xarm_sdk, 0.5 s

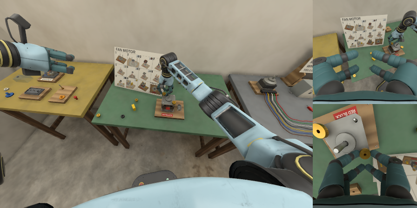R 599 -154 940, 0 1 -100, 52 85 1, 21, tips 19 -18 131, 19 19 131, -19 8 128, -19 -7 128. L 523 226 1237, 67 -48 -57, -58 -82 0, 24, tips 19 20 109, 19 -20 109, -19 -20 109, -19 20 109. Base. Camera 127 -11 1443, 60 -11 -79, -17 -99 0
right.set_servo_cartesian([599.3, -153.7, 940.1, 179.7, -0.1, 148.3])
right.set_gripper_position(161)
right.move_thumb(18.6, -18.3, 131.2)
right.move_index(18.6, 19.1, 131.4)
right.move_middle(-18.6, 7.9, 127.7)
right.move_ring(-18.6, -7.3, 128.1)
left.set_servo_cartesian([522.8, 226.0, 1237.2, 179.8, -55.3, -35.1])
left.set_gripper_position(182)
left.move_thumb(18.6, 20.2, 109.0)
left.move_index(18.6, -19.9, 109.2)
left.move_middle(-18.6, -20.4, 108.9)
left.move_ring(-18.6, 20.5, 108.8)
base.move(0.0, 0.0, 0.0)

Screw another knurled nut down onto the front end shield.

right.set_servo_cartesian([603.3, -140.8, 939.8, 179.8, 0.1, 194.2])
right.set_gripper_position(209)
right.move_thumb(18.6, -20.9, 130.2)
right.move_index(18.6, 22.5, 130.8)
right.move_middle(-18.6, 16.7, 128.7)
right.move_ring(-18.6, -17.3, 129.1)
left.set_servo_cartesian([523.6, 225.3, 1237.0, 179.8, -55.3, -35.1])
left.move_thumb(18.6, 20.4, 108.9)
left.move_index(18.6, -20.0, 109.1)
left.move_middle(-18.6, -20.1, 108.7)
left.move_ring(-18.6, 20.5, 108.7)
base.move(0.0, -0.1, 0.0)
